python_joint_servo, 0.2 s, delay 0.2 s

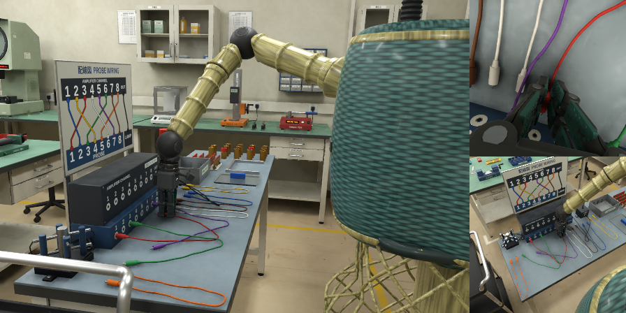R joints 114 28 35 107 -81 -42 59, 710 -160 25, 5 1 -100, -10 99 1, 11. Torso joints 687. Base. Camera 256 945 492, 19 -95 -22, -98 -21 3
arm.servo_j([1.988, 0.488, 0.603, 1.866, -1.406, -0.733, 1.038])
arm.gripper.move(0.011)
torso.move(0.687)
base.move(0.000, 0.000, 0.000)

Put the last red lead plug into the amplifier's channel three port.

arm.servo_j([2.047, 0.469, 0.660, 1.877, -1.329, -0.802, 1.036])
arm.gripper.move(0.000)
torso.move(0.688)
